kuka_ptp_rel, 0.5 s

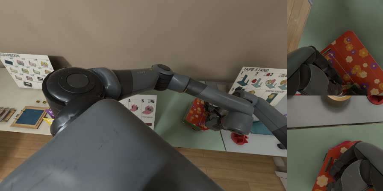R joints 57 43 -74 59 -89 61 -59, 612 -118 117, 11 73 -67, -10 -66 -74, 11, tips 17 32 124, 25 61 125, 6 58 124, -13 40 67. L joints 67 4 -72 69 -135 81 85, 500 -149 179, 83 9 -55, 54 9 84, 0, tips 17 -39 123, 24 -52 124, 6 -53 124, -14 -43 57. Torso joints 824. Base. Head 40 60. Camera 98 43 742, 38 32 -87, 64 -77 0

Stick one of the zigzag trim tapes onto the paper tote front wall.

R: PTP_REL {A1 0.11, A2 -0.08, A3 0.03, A4 -0.10, A5 0.05, A6 0.12, A7 0.00}
R: GRIP(21.9)
R: SET_middle({middle_x 0.0, middle_y 2.5, middle_z 0.0})
L: PTP_REL {A1 -3.80, A2 -1.98, A3 0.24, A4 -4.57, A5 3.39, A6 -2.19, A7 -3.02}
